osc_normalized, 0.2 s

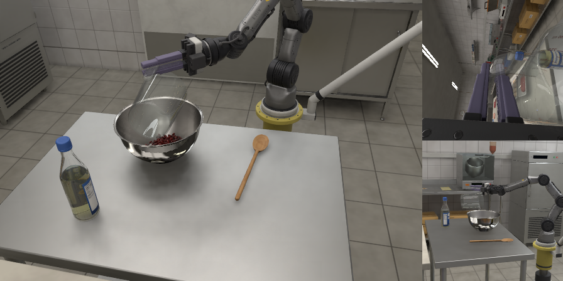R 457 -305 333, 65 -76 -3, -4 0 -100, 10. Camera 1190 17 704, -78 -19 -60, -21 98 -3

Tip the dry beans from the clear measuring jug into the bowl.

[0.175, 0.142, 0.002, -0.016, 0.194, 0.105, 1.00]
